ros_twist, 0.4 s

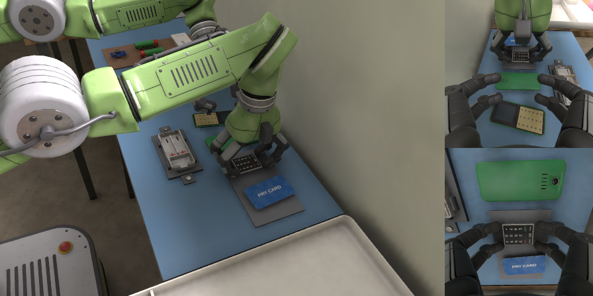R 585 -190 11, 0 0 -100, 100 0 0, 51, tips 19 -34 136, 18 33 135, -18 32 135, -18 -33 135. L 589 -77 64, 0 -80 -60, -100 0 1, 53, tips 18 35 134, 18 -34 134, -18 -34 134, -18 34 134. Base. Camera 332 -585 513, 32 63 -71, 92 -40 5

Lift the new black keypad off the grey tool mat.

right_twist: {linear: {x: 0.000, y: -0.001, z: -0.008}, angular: {x: 0.00, y: 0.00, z: 0.00}}
right_gripper: {position: 0.043}
right_thumb: {thumb_x: 0.000, thumb_y: 0.006, thumb_z: -0.007}
right_index: {index_x: 0.000, index_y: -0.007, index_z: -0.005}
right_middle: {middle_x: 0.000, middle_y: -0.007, middle_z: -0.005}
right_ring: {ring_x: 0.000, ring_y: 0.006, ring_z: -0.005}
left_twist: {linear: {x: 0.000, y: 0.000, z: 0.000}, angular: {x: 0.00, y: 0.00, z: 0.00}}
left_gripper: {position: 0.053}
left_thumb: {thumb_x: 0.000, thumb_y: 0.000, thumb_z: 0.000}
left_index: {index_x: 0.000, index_y: 0.000, index_z: 0.000}
left_middle: {middle_x: 0.000, middle_y: 0.000, middle_z: 0.000}
left_ring: {ring_x: 0.000, ring_y: 0.000, ring_z: 0.000}
cmd_vel: {linear: {x: 0.000, y: 0.000}, angular: {z: 0.000}}
